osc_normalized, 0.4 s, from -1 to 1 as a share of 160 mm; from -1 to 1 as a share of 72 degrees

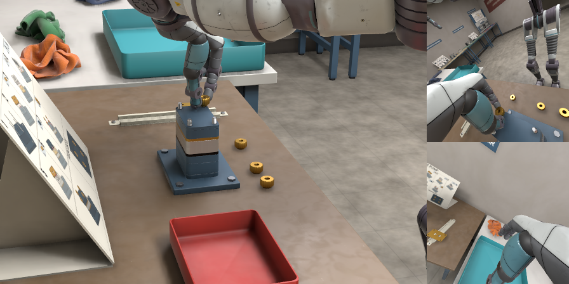R 545 -430 445, 0 0 -100, 100 0 0, 119, tips 21 -14 152, 30 130 154, 6 130 155. L 691 113 135, 0 0 -100, 57 82 0, 8, tips 21 -38 153, 24 -77 155, 9 -54 90. Camera 837 1342 585, -12 -91 -40, -99 13 1

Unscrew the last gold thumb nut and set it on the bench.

[0.000, 0.000, 0.000, 0.000, 0.000, 0.000, -1.00, 0.000, 0.000, 0.000, 0.000, 0.000, 0.000, 0.000, 0.000, 0.000, 0.012, 0.013, 0.002, 0.000, -0.001, 0.516, 1.00, -0.002, -0.011, -0.002, 0.001, 0.012, -0.007, 0.000, -0.006, -0.031]
